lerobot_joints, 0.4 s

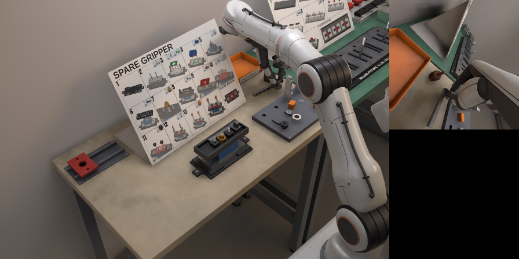R joints 15 35 65 -77 113 40, 607 -296 58, -33 3 -94, -10 -99 1, 0, tips 21 53 176, 23 80 178, 9 64 90, -14 59 80, -31 59 73. Torso joints 345. Base. Camera -169 690 942, 58 -46 -67, -65 -76 -4
{"j1.pos": 15.1, "j2.pos": 35.1, "j3.pos": 64.6, "j4.pos": -76.8, "j5.pos": 112.5, "j6.pos": 40.2, "grip.pos": 0, "thumb_x.pos": 21.3, "thumb_y.pos": 53.2, "thumb_z.pos": 176.4, "index_x.pos": 22.7, "index_y.pos": 80.0, "index_z.pos": 178.2, "middle_x.pos": 9.2, "middle_y.pos": 63.6, "middle_z.pos": 90.1, "ring_x.pos": -13.8, "ring_y.pos": 59.2, "ring_z.pos": 80.2, "little_x.pos": -30.9, "little_y.pos": 59.0, "little_z.pos": 72.7, "t1.pos": 344.8, "forward.pos": 0.0, "left.pos": 0.0, "turn_left.pos": 0.0}

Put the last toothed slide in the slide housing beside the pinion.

{"j1.pos": 15.2, "j2.pos": 35.0, "j3.pos": 60.1, "j4.pos": -79.7, "j5.pos": 117.7, "j6.pos": 34.4, "grip.pos": 0, "thumb_x.pos": 24.3, "thumb_y.pos": 78.0, "thumb_z.pos": 166.9, "index_x.pos": 27.5, "index_y.pos": 55.3, "index_z.pos": 167.6, "middle_x.pos": 9.2, "middle_y.pos": 63.9, "middle_z.pos": 89.0, "ring_x.pos": -14.8, "ring_y.pos": 61.6, "ring_z.pos": 78.9, "little_x.pos": -30.2, "little_y.pos": 58.6, "little_z.pos": 73.1, "t1.pos": 344.8, "forward.pos": 0.3, "left.pos": -0.1, "turn_left.pos": 0.0}
